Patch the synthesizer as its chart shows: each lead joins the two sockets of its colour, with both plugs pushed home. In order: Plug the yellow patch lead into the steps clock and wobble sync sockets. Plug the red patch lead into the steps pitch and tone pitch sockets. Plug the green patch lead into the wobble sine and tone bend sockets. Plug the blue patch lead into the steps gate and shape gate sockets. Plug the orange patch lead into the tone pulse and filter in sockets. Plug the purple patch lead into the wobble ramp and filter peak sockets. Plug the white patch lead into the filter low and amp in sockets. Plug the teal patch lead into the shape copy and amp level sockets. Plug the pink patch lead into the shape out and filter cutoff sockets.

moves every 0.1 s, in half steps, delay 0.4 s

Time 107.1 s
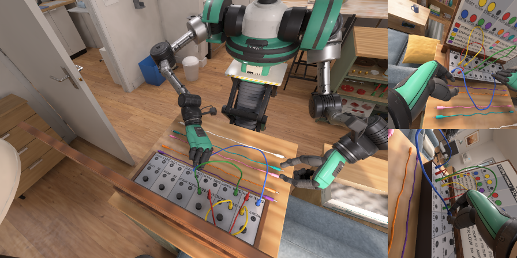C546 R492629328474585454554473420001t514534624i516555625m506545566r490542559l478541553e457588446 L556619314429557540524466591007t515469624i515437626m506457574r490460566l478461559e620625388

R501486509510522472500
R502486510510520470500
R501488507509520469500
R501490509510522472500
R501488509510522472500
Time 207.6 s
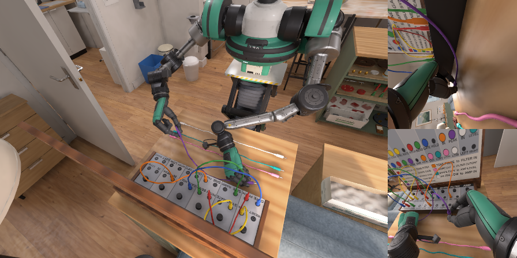C546 R474618357563566460438512422000t513537625i516557625m507544566r490542559l479540554e459612477 L537656324571564470532508594000t513464624i516442627m506457574r490460566l479461559e592606375

Lm500500497
Lm500500497r500500497
Lm500500497r500499497l500500498
hold
L501500503m500500497r500499497l500500498
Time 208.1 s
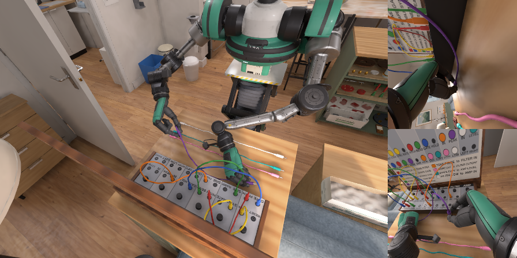C546 R474618357563566460438512422000t513537625i516557625m507544566r490542559l479540554e459612477 L537656324571564470532509594000t514463624i516443626m507456569r490460562l479461555e592606375

L501496503
L502490501
L500484500t502492498i501510497m500499498r500499499l500499499
L499480502502500505500t501495499i500507498m500499499
L497480501504500510500t501494498m500499501r499499501l500499501
L497478501506500518500t502493498m500500502
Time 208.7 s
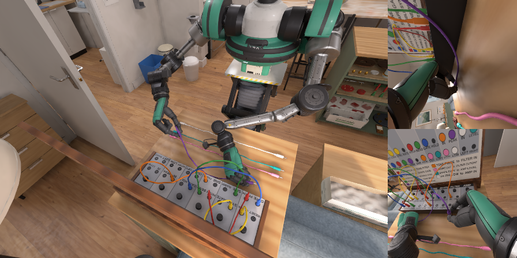C546 R474618357563566460438512422000t513537625i516557625m507544566r490542559l479540554e459612477 L537655325571564470532508594000t514464624i517444626m507456565r490459557l479460552e593606375

L497474501508500523500
L499472502510500528500
L502470501510500532500
L502468501511500535500
L499466502511502535500e545496490
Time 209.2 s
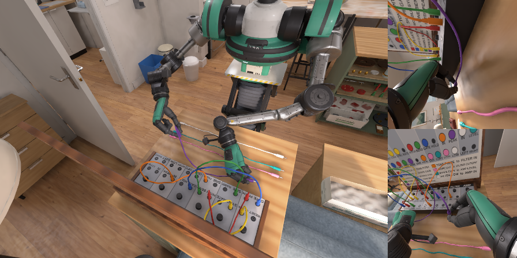C546 R474618357563566460438512422000t513537625i516557625m507544566r490542559l479540554e459612477 L536651325566570472532508595000t513465624i516444626m507455565r490458558l478459552e596605373

L497466503511502535500
L497468503512500533500
R503500499501500498500 L497470503512500533500
R505500498502500496500 L495468502511500535500
R505500498503502497500 L497470503511500535500
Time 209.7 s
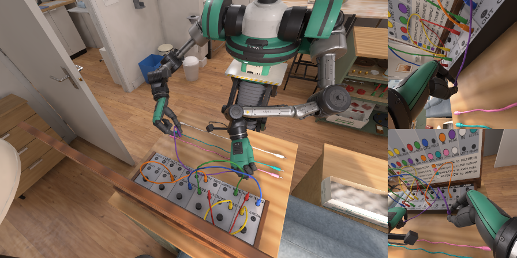C546 R474618357563566460438512422000t513537625i516557625m507544566r490542559l479540554e459612477 L535643326541589480530507595000t514465624i516444626m507455565r490458558l478459553e608605370

R505500498504502495500 L497472503511500535500
R505498498502502494500 L495474502514500534500
R506498496502500494500 L495474502514500534500
R506500496504500495500 L494474504517500531500
R508502497505502493500 L495476502520500530500t500492498m500500501r500500501l501501501e523502503
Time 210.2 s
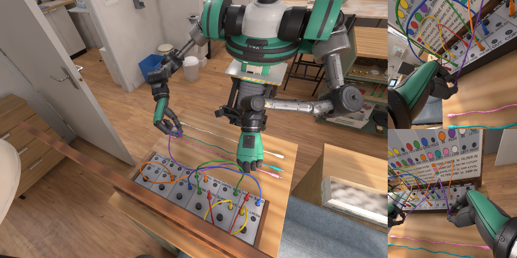C546 R474619357564566460438514423000t513537625i516557625m507544566r490542559l479540554e459612476 L533635327510599490529507596000t514465624i516444626m507455565r490458558l478459553e618606371

R507500499505502493500 L493478501523500529500e518500503
R506500496503502493500 L493480501525498528500
R506498496502502494500 L493480501525496528500
R508502497504502495500 L493484501526496526500
R508500497505502493500 L490484502526496526500
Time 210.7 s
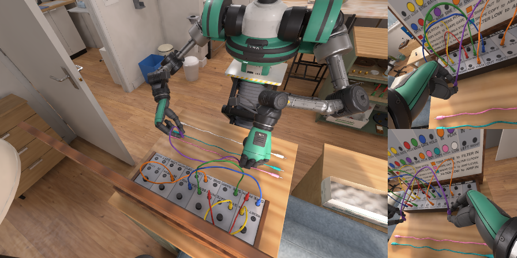C546 R476619356568563462438521425000t513537625i516557625m507544566r490542559l479540554e460612474 L530628328477597507527499596000t514465624i516444626m507455566r490458558l479459553e626608373

R505500498505502493500 L490484504524494525500
R505500498502500494500 L490488504524492525500
R505500498502500494500 L487490505524492525500
R505500498504502495500 L484490508523490527500
R505500498504502495500 L483490510521490528500
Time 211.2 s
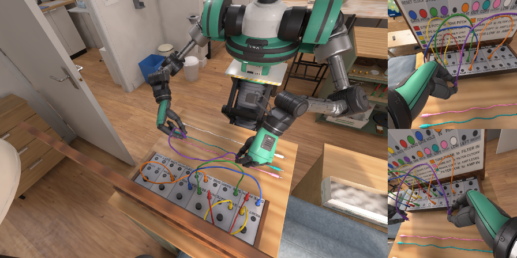C546 R478619355571560463438527426000t513537625i516557625m507544566r490542559l479540554e461613472 L526623330453584528526482595000t513465624i516444626m507455566r490458559l479460554e627611375

R505498498 L485494509516492524500
R503498497502500496500 L489496506510494517500
L494498504505496509500
R500500500
hold
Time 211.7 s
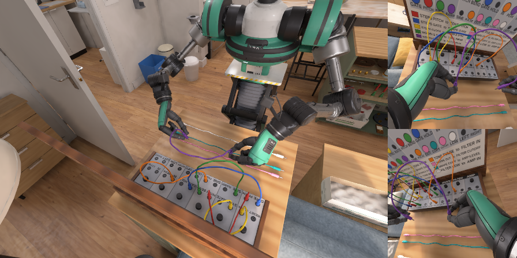C546 R480619354573558464439532428000t513537625i516557625m507544566r490542559l479540554e461613470 L522619332434565539525470592000t513465624i516444626m507455566r490458559l479460554e626615379

hold
R488498488498494506500 L501498487496506500500
R474498474495488511500 L499498476489512500500
R460498460494482515500 L500498463483518499500
R452498450492478518500t501508497 L499500456478524500500
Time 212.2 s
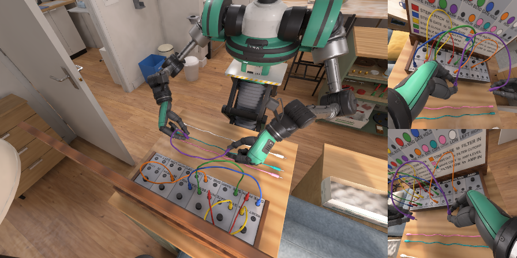C546 R480619354574557464439534428000t513537625i516557625m507544566r490542559l479540554e462613470 L520619333428557540524467591000t513465624i516444626m507455566r490458559l479460554e626617381

R449498446490476520500 L496502453476526501500
R453500446490476520500t501509497i501493498m500501499r500500499l500501499 L494506456476526501500t502491497
R456504445492476520500t501510497i501491497m500501498r500501498 L493510458476524501500t502490497i502509497m500500499r500500499l500499499
R458512444491478522500t502511497i502490497l500501498 L491516459474524500500t503489497i502512496m500500498r500499498
R467528443491478522500t502512496i502488496m500500498r500501498 L486524462474524500500t503489497i502513496l500499498
